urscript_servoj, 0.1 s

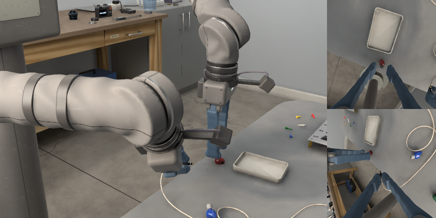R joints 65 12 -53 43 -120 106 135, 644 -24 884, -20 65 -73, 48 -58 -65, 3. L joints 98 12 -127 63 -86 75 33, 646 116 860, 0 0 -100, 22 -98 0, 30. Camera 973 -525 1251, -55 74 -39, 80 59 0
servoj([1.1324, 0.2048, -0.9196, 0.7502, -2.0970, 1.8503, 2.3486]) # right
rq_move(249) # right
servoj([1.7075, 0.2182, -2.2172, 1.0979, -1.4969, 1.3059, 0.5808]) # left
rq_move(193) # left

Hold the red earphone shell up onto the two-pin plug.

rq_move(255) # right
servoj([1.6757, 0.2113, -2.2188, 1.0788, -1.5023, 1.2831, 0.5936]) # left
